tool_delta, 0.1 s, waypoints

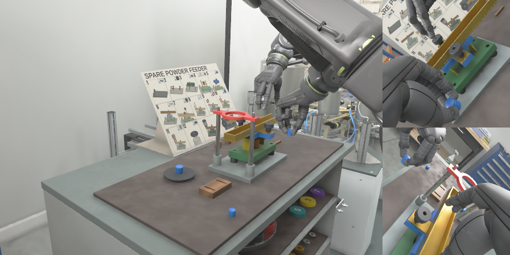R 232 207 929, -3 100 -5, -63 -6 -78, 81, tips 13 -11 103, 20 89 104, 5 89 105, -8 34 56, -18 33 50. L 251 239 776, -4 100 4, 61 6 -79, 6, tips 12 -30 104, 21 -48 105, 4 -47 105, -9 -36 47, -18 -35 43. Base. Camera 397, 0 29 96, 100 0 0

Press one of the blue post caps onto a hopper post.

R459429493502498534500t500501500i500500500m500500500r500500499l500500499 L469462449501502522494t502488496i498508497m500505498r500501500l500500500 B500501500
